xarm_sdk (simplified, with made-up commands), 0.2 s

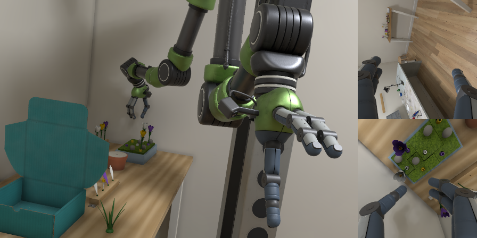R 262 -665 183, 0 1 -100, 79 62 1, 40, tips 0 -29 146, 12 28 147, -12 29 147. L 82 710 389, 1 83 -56, 2 -56 -83, 126, tips 0 75 145, 12 -74 147, -12 -74 147. Base. Camera 279 1119 534, -12 -97 -19, -99 10 12
right.set_servo_cartesian([262.5, -665.3, 182.9, 179.3, -0.4, 128.1])
right.set_gripper_position(270)
right.move_thumb(0.0, -28.7, 145.9)
right.move_index(11.5, 28.3, 147.0)
right.move_middle(-11.5, 28.7, 146.8)
left.set_servo_cartesian([81.5, 709.6, 389.5, -124.0, -1.0, 0.3])
left.set_gripper_position(850)
left.move_thumb(0.0, 75.2, 145.4)
left.move_index(11.5, -74.1, 146.5)
left.move_middle(-11.5, -74.1, 146.5)
base.move(0.0, 0.0, 0.0)

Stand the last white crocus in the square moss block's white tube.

right.set_servo_cartesian([310.3, -652.6, 183.4, 179.3, 0.0, 148.1])
right.set_gripper_position(364)
right.move_thumb(0.0, -36.1, 145.8)
right.move_index(11.5, 35.7, 146.6)
right.move_middle(-11.5, 34.5, 146.7)
left.set_servo_cartesian([81.9, 709.7, 389.4, -124.0, -1.1, 0.3])
